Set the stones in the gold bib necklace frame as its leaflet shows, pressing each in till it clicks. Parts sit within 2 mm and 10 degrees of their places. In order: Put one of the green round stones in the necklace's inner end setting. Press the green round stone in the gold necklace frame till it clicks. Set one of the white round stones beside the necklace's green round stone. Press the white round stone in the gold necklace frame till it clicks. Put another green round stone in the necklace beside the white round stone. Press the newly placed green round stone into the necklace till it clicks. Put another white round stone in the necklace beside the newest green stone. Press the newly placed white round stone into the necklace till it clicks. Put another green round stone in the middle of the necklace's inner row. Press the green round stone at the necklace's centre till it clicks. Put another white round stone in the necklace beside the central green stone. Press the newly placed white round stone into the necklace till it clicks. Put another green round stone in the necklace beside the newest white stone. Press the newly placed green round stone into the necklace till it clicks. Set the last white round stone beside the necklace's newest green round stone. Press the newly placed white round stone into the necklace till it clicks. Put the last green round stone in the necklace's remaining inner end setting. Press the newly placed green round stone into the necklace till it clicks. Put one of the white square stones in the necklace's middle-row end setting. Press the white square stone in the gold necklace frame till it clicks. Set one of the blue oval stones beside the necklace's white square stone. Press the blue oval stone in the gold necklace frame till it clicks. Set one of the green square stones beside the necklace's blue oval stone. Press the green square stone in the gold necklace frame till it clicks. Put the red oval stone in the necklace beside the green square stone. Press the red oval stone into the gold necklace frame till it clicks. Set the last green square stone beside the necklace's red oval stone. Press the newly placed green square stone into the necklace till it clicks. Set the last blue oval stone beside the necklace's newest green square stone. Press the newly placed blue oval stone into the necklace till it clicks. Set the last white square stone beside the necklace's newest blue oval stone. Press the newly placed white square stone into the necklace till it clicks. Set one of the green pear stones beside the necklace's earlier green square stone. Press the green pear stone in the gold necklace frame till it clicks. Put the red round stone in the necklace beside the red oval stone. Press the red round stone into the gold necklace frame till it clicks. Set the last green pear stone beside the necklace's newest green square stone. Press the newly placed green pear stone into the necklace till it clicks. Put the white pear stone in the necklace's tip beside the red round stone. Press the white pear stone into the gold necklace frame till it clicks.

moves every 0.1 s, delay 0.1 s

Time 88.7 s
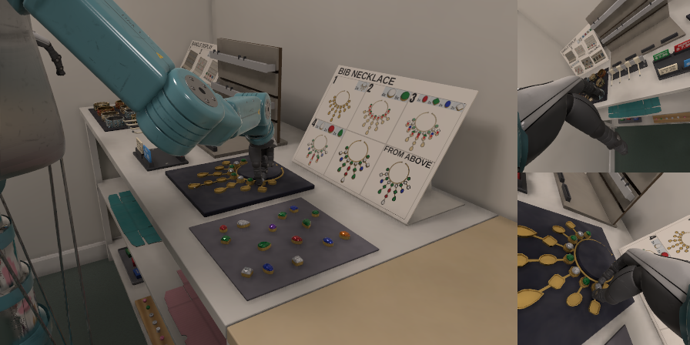C523 R502600475500600500535500594008t515530626i515562626m507544566e473537384 L350547533500600500449500414096t515512623i521394624m504394625e282541491

R502490504t500497499i500504499
R503491508m499501504
R504494512i500498500
R504499513
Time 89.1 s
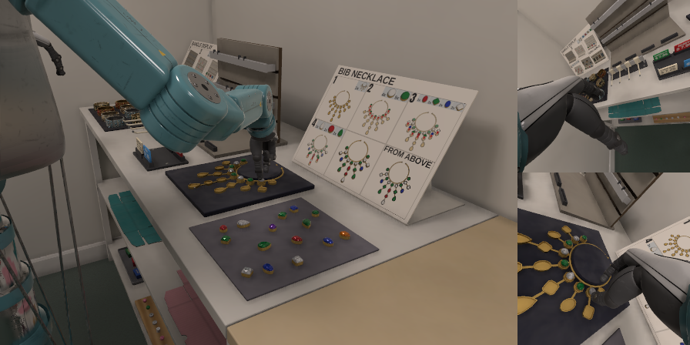C523 R503596477500600500535500594015t515527624i515569625m506545571e474536385 L350547533500600500449500414096t515512623i521394624m504394625e282541491

R503502508m500500502
R501505503
R500506500
R500506500m500499501
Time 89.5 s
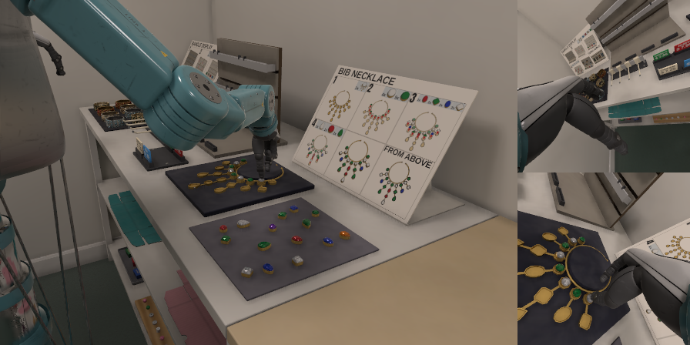C523 R504597480500600500535500594014t515527624i515567625m506544573e474537389 L350547533500600500449500414096t515512623i521394624m504394625e282541491

R500506499
Rm500499501
Rt500501500
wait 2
R500499499
R501492497
